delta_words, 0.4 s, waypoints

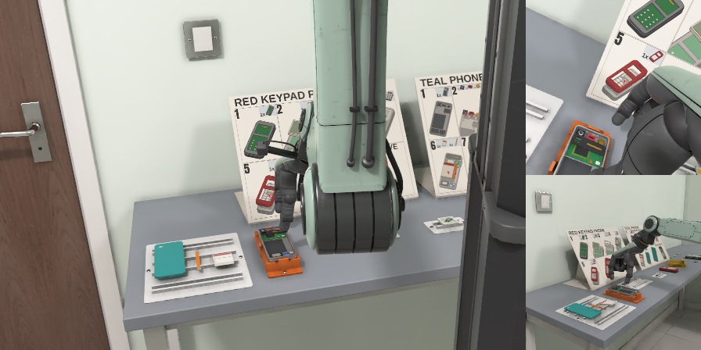R 9 479 989, -21 98 -2, -9 0 100, 42, tips 19 14 149, 20 97 150, 8 52 89, -13 48 79. Base. Camera 1350, -2 37 93, 100 6 0

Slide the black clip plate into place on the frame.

R right 0 tipaway 0 open 26t500480500i500522500m500501500r500500500 B500500500
